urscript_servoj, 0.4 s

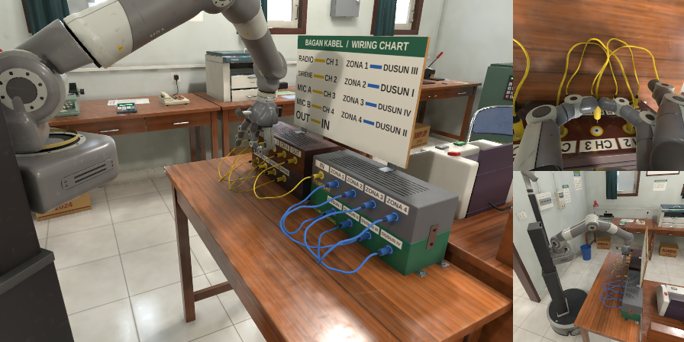R joints 43 57 38 80 -46 64 -71, 673 -181 125, 2 15 -99, 63 77 12, 1, tips 0 -14 158, 30 93 176, 0 10 160, -30 94 177. Torso joints 782. Base. Camera -349 -600 494, 86 36 -37, 39 -92 0
servoj([0.7572, 0.9924, 0.6590, 1.3999, -0.7947, 1.1255, -1.2337])
rq_move(254)
set_thumb([0.000, -0.014, 0.158])
set_index([0.030, 0.093, 0.176])
set_middle([0.000, 0.010, 0.160])
set_ring([-0.030, 0.094, 0.177])
set_torso([0.782])
set_base([0.000, 0.000, 0.0000])

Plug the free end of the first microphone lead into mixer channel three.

servoj([0.7511, 0.9808, 0.6463, 1.4151, -0.8057, 1.0575, -1.1852])
rq_move(255)
set_thumb([0.000, -0.010, 0.156])
set_index([0.030, 0.094, 0.176])
set_middle([0.000, 0.003, 0.156])
set_base([0.000, 0.000, 0.0002])
